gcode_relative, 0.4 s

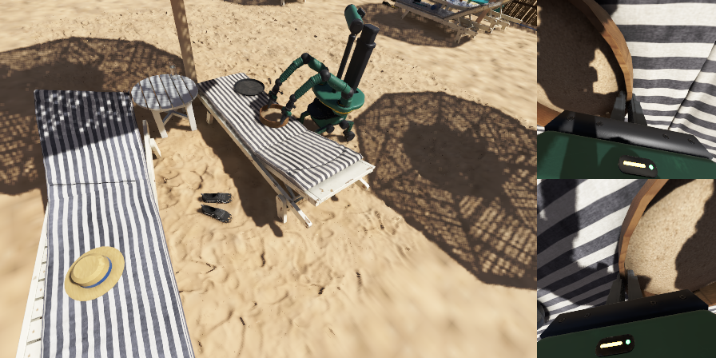R 641 -226 369, 33 -2 -94, 2 100 -1, 8. L 635 57 371, 33 -2 -94, 2 100 -1, 8. Base. Camera 1592 1561 1742, -32 -53 -79, -90 42 8

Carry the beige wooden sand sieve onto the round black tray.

T1 G91 G1 X-3.5 Y42.3 Z43.1 A0.0 B0.0 C0.0 S0.4
T2 G91 G1 X-2.2 Y42.4 Z44.0 A0.0 B0.0 C0.0 S0.0
